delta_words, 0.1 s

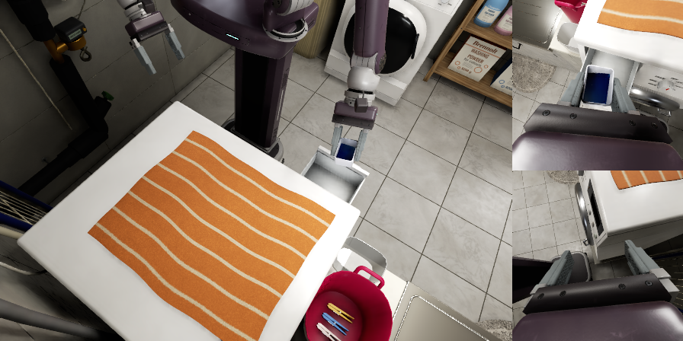R -217 623 711, 44 76 -48, -64 -11 -76, 94. L 265 648 441, -8 78 -62, -90 22 38, 49. Camera 1700, 5 86 51, 100 -6 0

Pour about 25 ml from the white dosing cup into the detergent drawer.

R right 0 L right 22 down 10 away 6 tipaway 1 ccw 1 tipright 1 close 5
